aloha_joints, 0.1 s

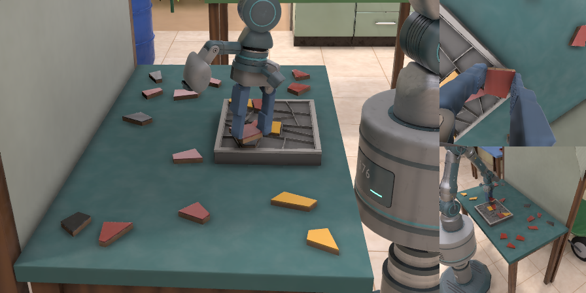R joints 6 16 129 7 25 70, 471 -33 78, 18 4 -98, 97 14 19, 48. Torso joints 140. Base. Camera 870 1006 604, -29 -85 -45, -94 33 -2
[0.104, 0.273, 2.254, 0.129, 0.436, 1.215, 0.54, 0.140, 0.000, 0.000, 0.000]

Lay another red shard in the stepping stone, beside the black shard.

[0.081, 0.223, 2.327, -0.060, 0.409, 1.770, 0.48, 0.140, 0.000, 0.000, 0.000]
